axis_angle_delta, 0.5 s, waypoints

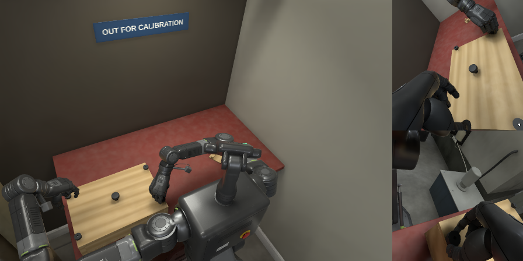R 260 119 961, 0 0 -100, -64 77 0, 12, tips 16 28 125, 15 65 126, 7 44 69, -10 41 62, -21 41 56. L 337 479 1102, 0 0 -100, -41 91 0, 28, tips 15 -17 124, 15 -77 126, 7 -43 74, -10 -40 66, -22 -39 60. Base. Camera -318 369 2026, 59 -41 -69, -49 -87 9

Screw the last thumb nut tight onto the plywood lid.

right position: -0.1 -0.1 0.1; rotation: -0.93 -0.12 -0.35 0.1; gripper: 1.1; thumb: -1.7 0.1 -0.1; index: 1.5 -0.2 0.0; middle: 0.0 0.0 0.0; ring: 0.0 0.0 0.0; little: 0.0 0.0 0.0
left position: 0.0 0.0 0.0; rotation: -0.04 -0.19 -0.98 0.6; gripper: 2.9; thumb: 0.0 0.0 0.0; index: 0.0 0.0 0.0; middle: 0.0 0.0 0.0; ring: 0.0 0.0 0.0; little: 0.0 0.0 0.0
base: 0.0 0.0 0.0
